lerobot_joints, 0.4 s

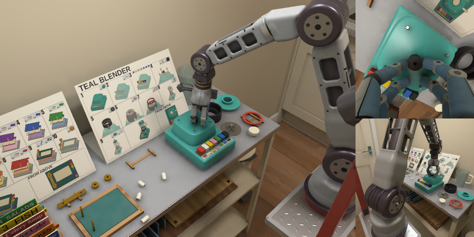R joints -16 20 110 0 49 71, 794 135 117, 1 0 -100, 57 -82 1, 23, tips 18 -18 147, 18 21 147, -18 16 146, -18 -16 146. Torso joints 314. Base. Camera 139 881 924, 56 -54 -63, -68 -73 2
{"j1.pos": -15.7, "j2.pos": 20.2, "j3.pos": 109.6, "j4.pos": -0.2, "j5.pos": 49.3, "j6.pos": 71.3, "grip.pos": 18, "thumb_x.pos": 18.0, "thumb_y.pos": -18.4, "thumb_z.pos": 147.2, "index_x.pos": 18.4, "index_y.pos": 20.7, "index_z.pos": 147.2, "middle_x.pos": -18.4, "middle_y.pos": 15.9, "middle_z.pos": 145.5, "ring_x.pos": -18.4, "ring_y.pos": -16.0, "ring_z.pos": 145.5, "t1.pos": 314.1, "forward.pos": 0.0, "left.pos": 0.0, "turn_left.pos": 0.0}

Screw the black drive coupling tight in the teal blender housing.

{"j1.pos": -18.0, "j2.pos": 20.8, "j3.pos": 108.9, "j4.pos": -1.5, "j5.pos": 49.6, "j6.pos": 128.7, "grip.pos": 6, "thumb_x.pos": 19.0, "thumb_y.pos": -15.5, "thumb_z.pos": 146.3, "index_x.pos": 17.4, "index_y.pos": 15.6, "index_z.pos": 145.2, "middle_x.pos": -18.4, "middle_y.pos": 17.0, "middle_z.pos": 145.6, "ring_x.pos": -18.4, "ring_y.pos": -17.2, "ring_z.pos": 145.6, "t1.pos": 314.1, "forward.pos": 0.1, "left.pos": 0.0, "turn_left.pos": 0.0}
